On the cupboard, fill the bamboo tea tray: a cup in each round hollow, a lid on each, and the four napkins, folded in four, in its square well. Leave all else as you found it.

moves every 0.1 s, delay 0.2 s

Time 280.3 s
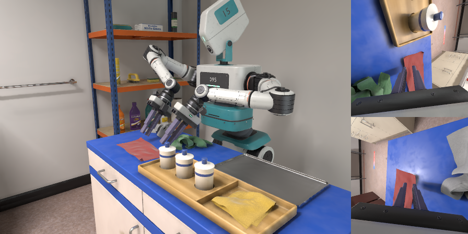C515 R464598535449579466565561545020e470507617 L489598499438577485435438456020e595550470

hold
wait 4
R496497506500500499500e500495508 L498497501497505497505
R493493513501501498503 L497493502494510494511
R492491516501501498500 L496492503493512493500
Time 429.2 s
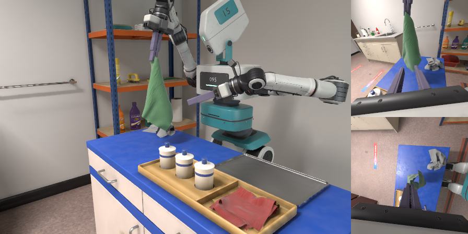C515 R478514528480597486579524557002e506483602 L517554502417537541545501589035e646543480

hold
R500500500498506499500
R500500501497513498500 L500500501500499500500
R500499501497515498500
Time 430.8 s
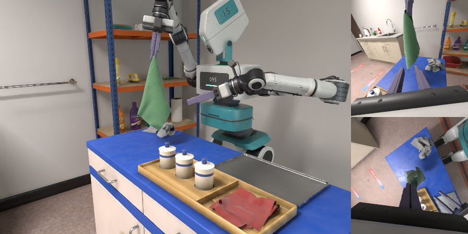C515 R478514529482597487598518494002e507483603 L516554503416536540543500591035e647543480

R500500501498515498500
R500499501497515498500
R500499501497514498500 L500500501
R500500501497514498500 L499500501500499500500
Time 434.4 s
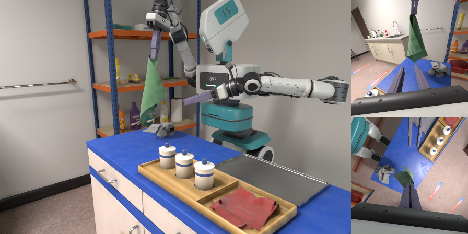C515 R479512532486598487454482413002e507481606 L512555506411532532534500594035e647543480

R500500501498515498500 L498500501
R501499501498514498500 L499501501
R500499501498514498500 L498501501
R500500501498514498500 L498501501500499500500
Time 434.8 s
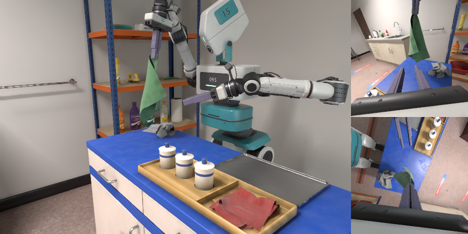C515 R479512533485598487433481428002e506481606 L512555507410531531533500594035e646543480

R501500501498514498500
L499500501
hold
R500500499500501500500
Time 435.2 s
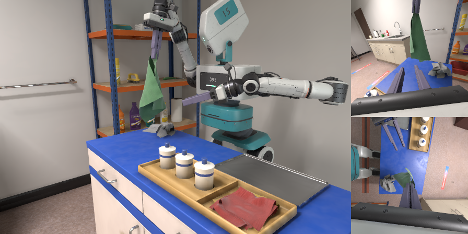C515 R479512533486598487419481445002e507481606 L511556507410531531532499595035e646543479

hold
R500500500
hold
hold
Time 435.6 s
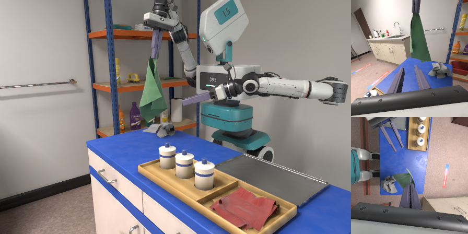C515 R480512533486598487418481447002e507481606 L511556508410531531532500595035e646543479

hold
hold
hold
hold
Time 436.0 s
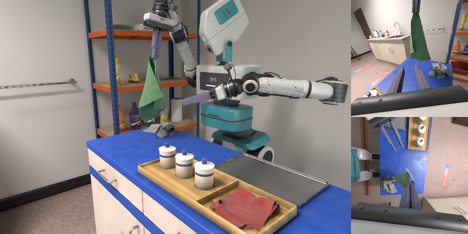C515 R480512533486598487418481447002e507481606 L511556508410531531532500595035e646543479

hold
hold
hold
hold
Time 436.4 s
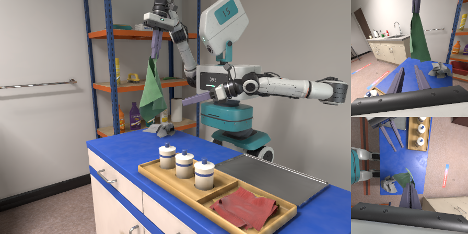C515 R480512533486598487418481447002e507481606 L511556508410531531532500595035e646543479

hold
hold
hold
hold
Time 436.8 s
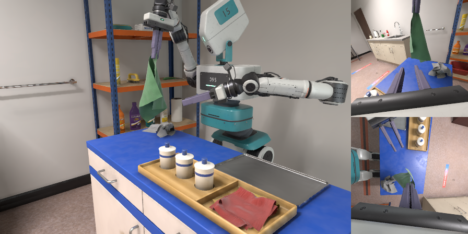C515 R480512533486598487418481447002e507481606 L511556508410531531532500595035e646543479

hold
hold
hold
hold
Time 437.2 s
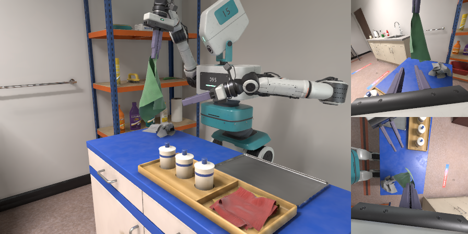C515 R480512533486598487418481447002e507481606 L511556508410531531532500595035e646543479

hold
hold
hold
hold
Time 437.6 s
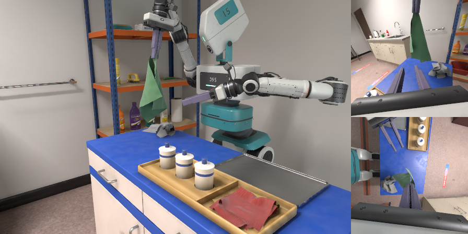C515 R480512533486598487418481447002e507481606 L511556508410531531532500595035e646543479

hold
hold
hold
hold
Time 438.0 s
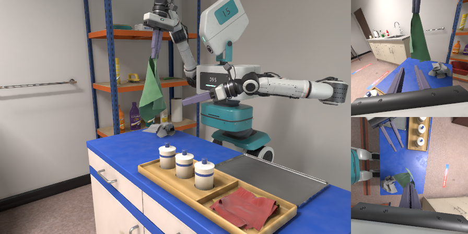C515 R480512533486598487418481447002e507481606 L511556508410531531532500595035e646543479

L488492510499498502497
L477484521498497505500
L474483524497497506500e469492487
L475486521497496506500
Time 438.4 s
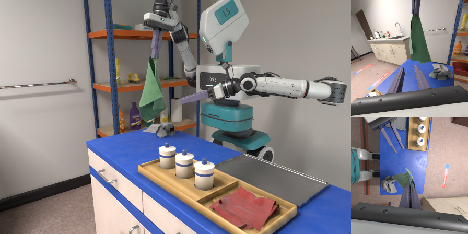C515 R480512533485598487418481447002e507481606 L507553510409530529530501595035e644543478

L477489518498496506500
L478493515498497505500
L480496511499498503500
L481498508500498502494
